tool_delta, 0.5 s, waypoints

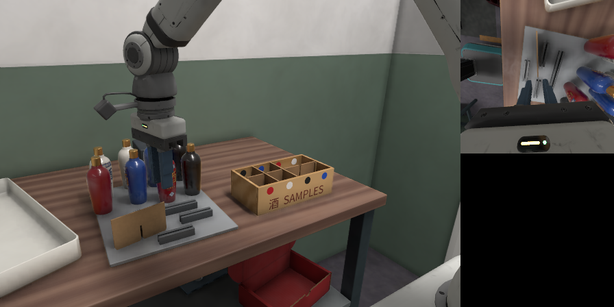R -129 244 547, 0 100 0, -69 0 72, 22. Base. Camera 363, 0 33 94, 100 0 0

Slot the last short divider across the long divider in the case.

R534504511500500508500 B500500500
